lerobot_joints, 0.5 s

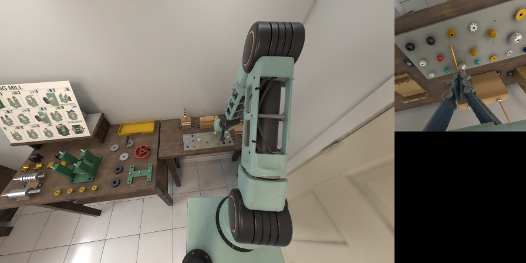R joints 4 42 0 124 -19 -16 9, 547 -11 47, 48 6 -87, -11 99 1, 1. Torso joints 414. Base. Camera -5 134 734, 62 -1 -79, -2 -100 0
{"j1.pos": 4.5, "j2.pos": 42.0, "j3.pos": 0.4, "j4.pos": 124.2, "j5.pos": -19.4, "j6.pos": -15.7, "j7.pos": 9.5, "grip.pos": 1, "t1.pos": 414.4, "forward.pos": 0.0, "left.pos": 0.0, "turn_left.pos": 0.0}

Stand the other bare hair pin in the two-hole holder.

{"j1.pos": 5.2, "j2.pos": 39.9, "j3.pos": 1.2, "j4.pos": 124.8, "j5.pos": -19.9, "j6.pos": -14.1, "j7.pos": 9.8, "grip.pos": 0, "t1.pos": 414.4, "forward.pos": 0.2, "left.pos": 0.0, "turn_left.pos": 0.0}
